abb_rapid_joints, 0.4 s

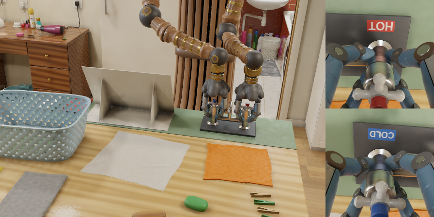R joints -2 41 -84 69 42 -79 18, 521 188 66, 0 0 -100, 57 82 0, 29, tips 0 -25 177, 25 -1 177, 0 24 177, -23 1 177. L joints -85 14 111 100 -13 -94 -65, 505 337 65, 1 -1 -100, -80 60 -1, 29, tips 0 25 177, 25 1 177, -1 -23 176, -23 2 176. Torso joints 619. Base. Camera 2168 462 899, -85 -27 -44, -32 95 2
T_ROB_R: MoveAbsJ [-2.1,41.2,-83.5,69.3,41.7,-78.7,18.4], vmax, fine, tool0;
T_ROB_R: g_MoveTo 28.8;
T_ROB_R: Set_thumb [0.0,-24.7,177.0];
T_ROB_R: Set_index [25.0,-1.4,177.1];
T_ROB_R: Set_middle [0.2,23.7,176.9];
T_ROB_R: Set_ring [-23.5,1.1,176.6];
T_ROB_L: MoveAbsJ [-84.7,14.4,111.4,99.8,-12.7,-93.9,-65.3], vmax, fine, tool0;
T_ROB_L: g_MoveTo 28.8;
T_ROB_L: Set_thumb [0.0,24.9,176.7];
T_ROB_L: Set_index [25.0,1.1,176.8];
T_ROB_L: Set_middle [-0.8,-23.5,176.4];
T_ROB_L: Set_ring [-23.2,1.8,176.1];
Set_torso [619.1];
Set_base [0.0,0.0,0.0];

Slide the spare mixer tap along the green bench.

T_ROB_R: MoveAbsJ [-3.4,41.3,-82.8,68.1,41.8,-78.1,18.4], vmax, fine, tool0;
T_ROB_R: g_MoveTo 13.9;
T_ROB_R: Set_thumb [0.0,4.3,157.6];
T_ROB_R: Set_index [-16.9,0.1,146.0];
T_ROB_R: Set_middle [-0.3,-16.6,147.0];
T_ROB_R: Set_ring [16.3,-0.4,146.8];
T_ROB_L: MoveAbsJ [-84.2,13.8,110.9,99.6,-12.7,-94.0,-65.2], vmax, fine, tool0;
T_ROB_L: g_MoveTo 13.7;
T_ROB_L: Set_thumb [0.0,-2.8,158.6];
T_ROB_L: Set_index [-15.5,-0.5,146.8];
T_ROB_L: Set_middle [-0.1,17.1,146.1];
T_ROB_L: Set_ring [15.9,0.2,146.8];
Set_torso [620.1];
